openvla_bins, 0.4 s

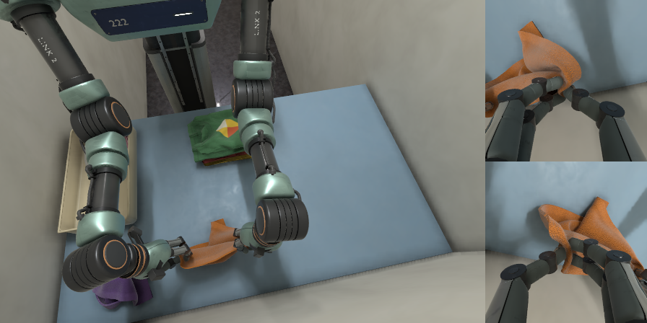R -158 242 575, 32 34 89, 69 -72 3, 0, tips 0 -7 142, 12 10 145, -12 10 145. L 19 214 577, -19 50 84, 95 30 4, 0, tips 0 4 144, 12 -12 144, -12 -7 148. Base. Camera 760, 0 -40 -92

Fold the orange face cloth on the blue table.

128 125 121 128 128 128 0 128 128 128 128 128 128 128 128 128 128 125 122 128 128 128 0 128 128 128 128 128 128 128 128 128 128 128 128
